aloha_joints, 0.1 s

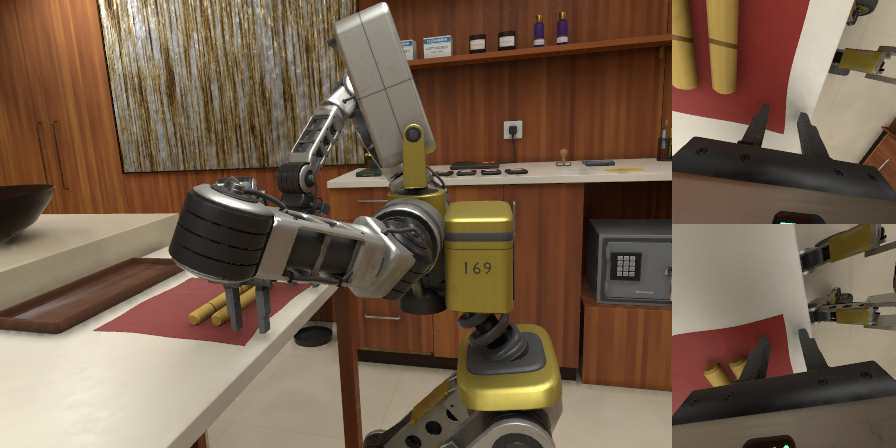R joints 150 9 -123 122 -38 54 -9, 277 -21 19, 0 0 -100, -100 8 0, 41. L joints 131 61 -112 136 -66 87 -24, 289 210 22, 0 0 -100, -100 7 0, 40. Torso joints 233. Base. Camera -78 923 341, 28 -94 -20, -96 -27 -7
[2.293, 1.072, -1.951, 2.372, -1.153, 1.525, -0.420, 0.36, 2.616, 0.152, -2.149, 2.137, -0.662, 0.935, -0.158, 0.37, 0.233, 0.000, 0.000, 0.000]

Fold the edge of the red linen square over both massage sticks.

[2.264, 1.074, -1.966, 2.385, -1.188, 1.501, -0.413, 0.36, 2.600, 0.138, -2.164, 2.144, -0.679, 0.905, -0.149, 0.37, 0.233, 0.000, 0.000, 0.000]
